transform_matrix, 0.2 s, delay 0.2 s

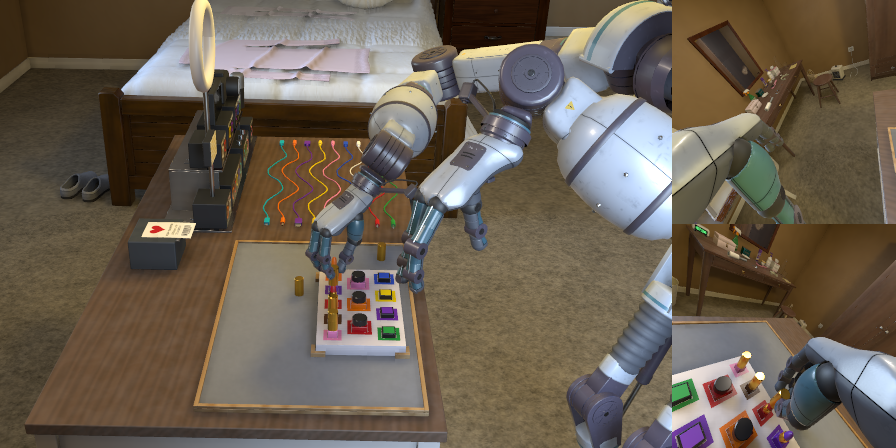R 695 -255 123, 6 0 -100, 99 14 6, 8, tips 21 44 152, 34 75 154, 8 70 153. L 749 258 432, 0 0 -100, -94 -34 0, 119, tips 22 14 152, 30 -130 154, 6 -130 154. Camera 1245 1068 962, -34 -82 -46, -93 38 2
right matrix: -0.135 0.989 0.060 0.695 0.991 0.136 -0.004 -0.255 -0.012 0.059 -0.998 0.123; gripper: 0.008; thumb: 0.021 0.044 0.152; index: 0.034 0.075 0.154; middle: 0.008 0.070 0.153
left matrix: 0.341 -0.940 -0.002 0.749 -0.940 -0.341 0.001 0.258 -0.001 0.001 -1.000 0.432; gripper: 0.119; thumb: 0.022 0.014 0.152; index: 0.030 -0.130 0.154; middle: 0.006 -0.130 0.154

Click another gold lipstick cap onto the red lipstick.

right matrix: -0.134 0.989 0.063 0.695 0.991 0.135 -0.005 -0.255 -0.014 0.062 -0.998 0.103; gripper: 0.000; thumb: 0.023 0.064 0.145; index: 0.031 0.062 0.149; middle: 0.008 0.062 0.149
left matrix: 0.341 -0.940 -0.002 0.749 -0.940 -0.341 0.001 0.258 -0.002 0.001 -1.000 0.432
